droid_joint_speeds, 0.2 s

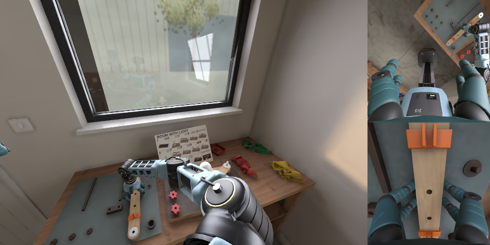R joints 52 37 -64 49 -114 72 -35, 554 -359 825, 0 0 -100, -72 -70 0, 47, tips 19 -30 131, 19 33 131, -19 33 131, -19 -30 131. L joints 139 -9 -109 35 -39 115 -42, 447 -22 1402, 0 0 -100, 0 -100 0, 112, tips 19 66 131, 19 -66 131, -19 -66 131, -19 66 131. Torso joints 794. Base. Camera 96 -84 1525, 41 -80 -44, -89 -46 0

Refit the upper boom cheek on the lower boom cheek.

[0.00, 0.01, 0.00, 0.01, 0.00, 0.00, 0.00, 0.75, 0.000, 0.134, -0.061, 0.000, -0.205, -0.117, 0.000, -0.203, -0.118, 0.000, 0.195, -0.118, 0.01, 0.01, 0.00, 0.03, 0.00, -0.01, 0.01, 0.00, 0.000, 0.000, 0.000, 0.000, 0.000, 0.000, 0.000, 0.000, 0.000, 0.000, 0.000, 0.000, 0.000, 0.000, 0.000, 0.00]
